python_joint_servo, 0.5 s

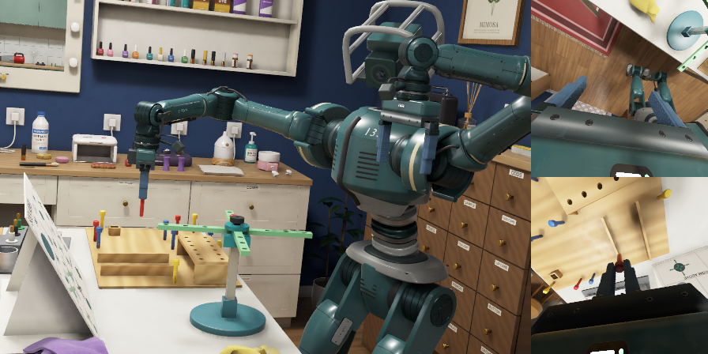R joints 106 54 -110 82 -80 84 49, 520 -355 204, 1 0 -100, 40 92 0, 15. L joints 13 128 13 114 -45 96 -153, 297 349 418, 0 0 -100, 0 -100 0, 110. Torso joints 412. Base. Camera 1265 1336 603, -54 -82 -17, -84 54 10
right.servo_j([1.858, 0.943, -1.922, 1.434, -1.391, 1.471, 0.861])
right.gripper.move(0.015)
left.servo_j([0.224, 2.238, 0.220, 1.996, -0.779, 1.672, -2.676])
left.gripper.move(0.110)
torso.move(0.412)
base.move(0.000, 0.000, 0.000)

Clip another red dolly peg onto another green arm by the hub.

right.servo_j([1.928, 0.781, -1.832, 1.647, -1.315, 1.536, 0.764])
right.gripper.move(0.000)
left.servo_j([0.224, 2.240, 0.223, 1.991, -0.776, 1.675, -2.677])
torso.move(0.410)
